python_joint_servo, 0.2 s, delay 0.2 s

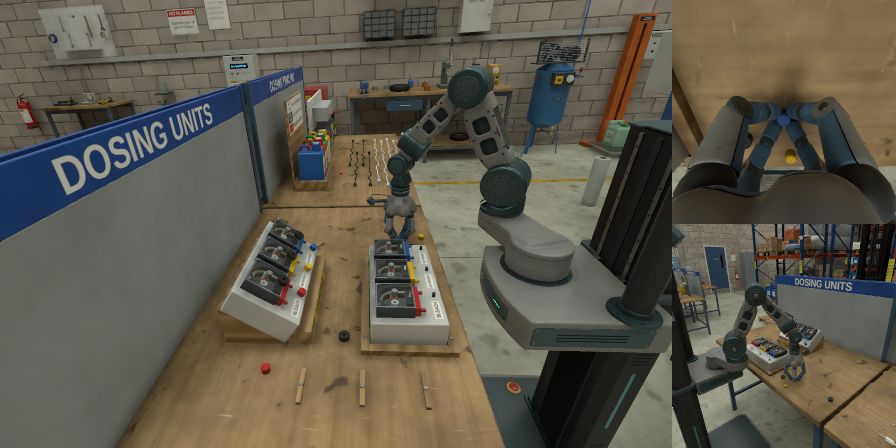R joints 76 -47 19 129 0 32 106, 363 -308 21, 0 0 -100, -71 -71 1, 18, tips 0 -19 157, 18 0 158, 0 18 158, -18 0 159. Torso joints 580. Base. Camera 473 723 612, 9 -88 -46, -100 -8 -5
arm.servo_j([1.322, -0.818, 0.337, 2.253, 0.008, 0.554, 1.850])
arm.gripper.move(0.018)
arm.move_thumb(0.000, -0.019, 0.157)
arm.move_index(0.018, 0.000, 0.158)
arm.move_middle(0.000, 0.018, 0.158)
arm.move_ring(-0.018, 0.000, 0.159)
torso.move(0.580)
base.move(0.000, 0.000, 0.000)

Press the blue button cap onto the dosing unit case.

arm.servo_j([1.320, -0.818, 0.287, 2.260, 0.008, 0.596, 1.852])
arm.gripper.move(0.000)
arm.move_thumb(0.000, -0.008, 0.152)
arm.move_index(-0.002, 0.000, 0.147)
arm.move_middle(0.000, -0.003, 0.147)
arm.move_ring(0.003, 0.000, 0.147)
